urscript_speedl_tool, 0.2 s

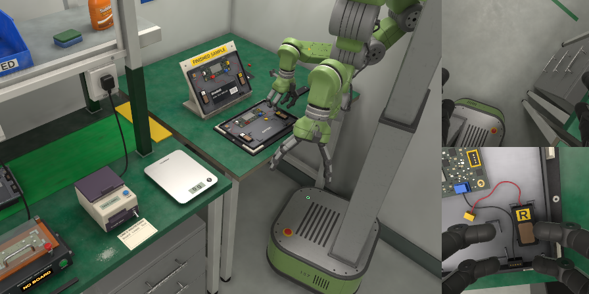R 271 929 1324, -2 100 -4, 82 4 56, 32, tips 18 -24 130, 18 23 131, -18 24 131, -18 -23 130. L 234 733 760, -17 93 -34, -98 -11 19, 126, tips 18 74 147, 18 -74 147, -18 -74 147, -18 74 147. Base. Camera 1746, 2 65 76, 100 -3 0

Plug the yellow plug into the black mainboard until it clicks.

speedl(in_tool([0.009, -0.091, -0.001, 0.18, -0.15, 1.08]), a=5) # right
rq_move(193) # right
set_thumb([0.000, 0.005, 0.005]) # right
set_index([0.000, 0.000, 0.000]) # right
set_middle([0.000, 0.000, 0.000]) # right
set_ring([0.000, 0.000, 0.000]) # right
speedl(in_tool([0.000, 0.000, 0.000, 0.00, 0.00, 0.00]), a=5) # left
rq_move(0) # left
set_thumb([0.000, 0.000, 0.000]) # left
set_index([0.000, 0.000, 0.000]) # left
set_middle([0.000, 0.000, 0.000]) # left
set_ring([0.000, 0.000, 0.000]) # left
set_base([0.000, 0.000, 0.00])
